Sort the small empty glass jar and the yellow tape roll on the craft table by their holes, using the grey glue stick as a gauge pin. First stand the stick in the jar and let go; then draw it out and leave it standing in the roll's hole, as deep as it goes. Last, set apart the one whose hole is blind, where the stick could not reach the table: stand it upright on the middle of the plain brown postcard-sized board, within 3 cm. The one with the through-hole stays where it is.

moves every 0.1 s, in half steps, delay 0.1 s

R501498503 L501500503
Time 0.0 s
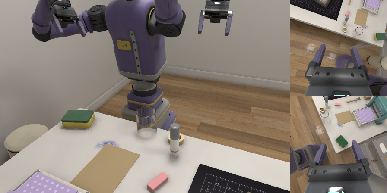C529 R441543438540564434430475433068e392551496 L549546427475567430404495529068e513496439

L498506492500502500500e493502500
L498514475497506501500e492500502
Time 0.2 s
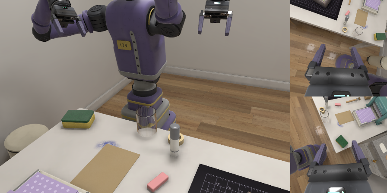C529 R440543438540564434430475433068e392551496 L548546426475567431405495530068e513496439

R502500501 L492524454497512501500e495508492
L487536436494516501500e495520475
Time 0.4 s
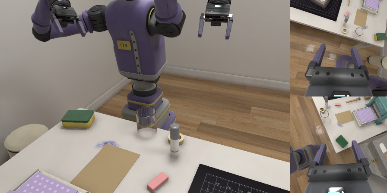C529 R440543438540564434430475433068e392551496 L547550419470566431407495536068e512497438

L482544429494516501500e496528466
L477548425494518501500
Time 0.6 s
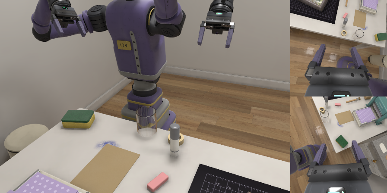C529 R440543438540564434430475433068e392551496 L545554412467565432409495540068e512500435

L473550428493518500500
L469550430493518500500
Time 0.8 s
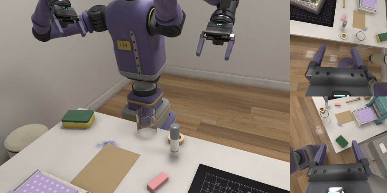C529 R441543438540564434430475433068e392551496 L542560404462564433412496547068e512503431

L463552433493520500500
L459554435493520500500
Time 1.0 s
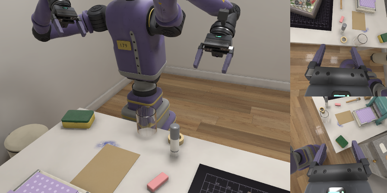C529 R441543438540564434430475433068e392551496 L538566396456562435416497554068e512507427

L454554439493518503500
L448554444493518503500
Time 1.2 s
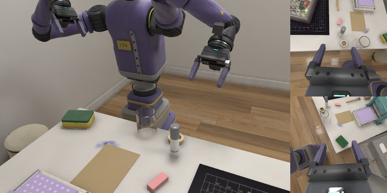C529 R441543438540564434430475433068e392551496 L533572388451561437420497560068e511512424

L447554453493518500500
L449550462493516500500
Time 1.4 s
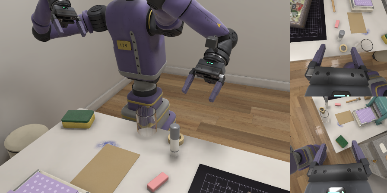C529 R441543438540564434430475433068e392551496 L527578383446559440424499565068e509517421

L456538472494512501500
L467526481497510501500
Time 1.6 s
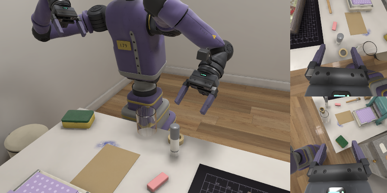C529 R441543438540564434430475433068e392551496 L522583379443558441428500569068e508520420

L482514491
L494504498
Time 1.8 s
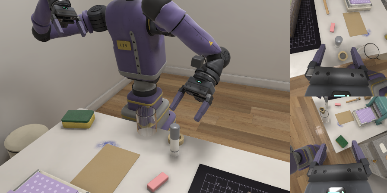C529 R441543438540564434430475433068e392551496 L520585378442557442430500571068e507522419

hold
hold
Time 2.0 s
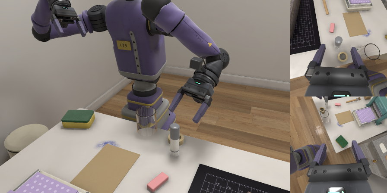C529 R441543438540564434430475433068e392551496 L520585377442557442429500571068e507522419

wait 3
L501498503
hold
hold
L492506495
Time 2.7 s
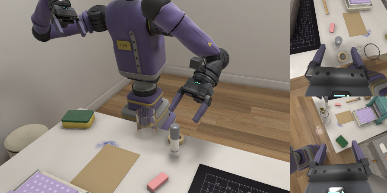C529 R441543438540564434430475433068e392551496 L520585378442557442429500571068e507522420

L481516485
L475522479
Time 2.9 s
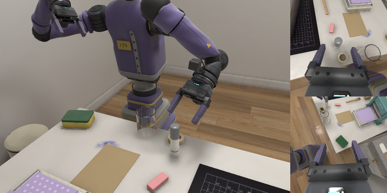C529 R441543438540564434430475433068e392551496 L517587376442557442430500571068e506523419

L475524476
L480520480
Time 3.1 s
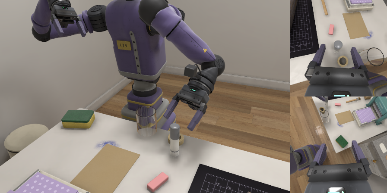C529 R440543438540564434430475433068e392551496 L514590373442557442430500571068e505525419

L484514487
L492506495
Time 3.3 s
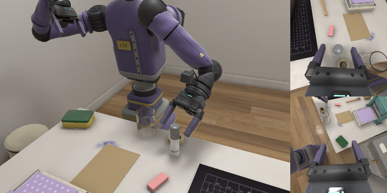C529 R441543438540564434430475433068e392551496 L513592371442557442430500571068e504527419

hold
hold
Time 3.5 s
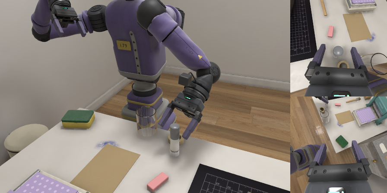C529 R441543438540564434430475433068e392551496 L512592371442557442429500571068e504527419

L501498503500500500460
L501500503500500500460
L501500503500500500460
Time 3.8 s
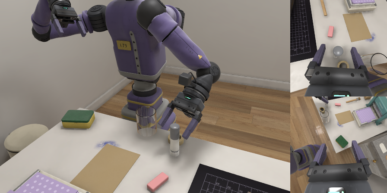C529 R441543438540564434430475433068e392551496 L512592371442557442429500571057e504527419

L502498501500500500460
L502498501500500500460
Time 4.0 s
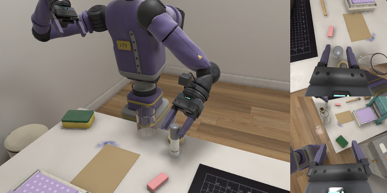C529 R441543438540564434430475433068e392551496 L512592370442557442429500571028e504527419

L501498503500500500472
hold
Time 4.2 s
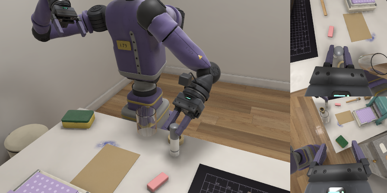C529 R441543438540564434430475433068e392551496 L512592371442558442429500571024e504527419

hold
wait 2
L501478503
